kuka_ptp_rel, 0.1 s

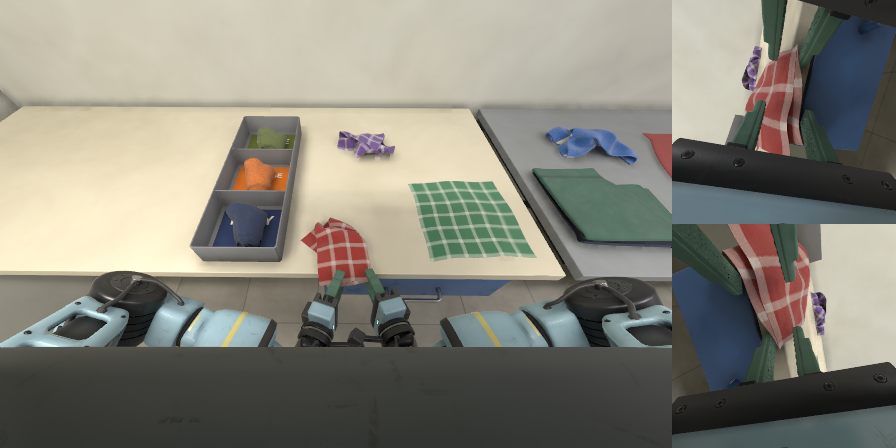R joints 71 33 -119 117 -47 -85 23, 403 -79 804, 94 27 -21, 22 0 98, 22. L joints 70 19 -118 109 -44 -86 22, 395 -8 798, 92 -34 -19, -20 0 -98, 43. Torso joints 446. Base. Head 0 54. Camera 164 0 1350, 59 0 -81, 0 -100 0

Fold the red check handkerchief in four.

R: PTP_REL {A1 -0.07, A2 -0.27, A3 0.14, A4 -0.03, A5 0.14, A6 -0.12, A7 -0.22}
R: GRIP(13.0)
L: PTP_REL {A1 0.12, A2 0.13, A3 0.12, A4 0.46, A5 0.10, A6 -0.11, A7 -0.29}
L: GRIP(34.2)
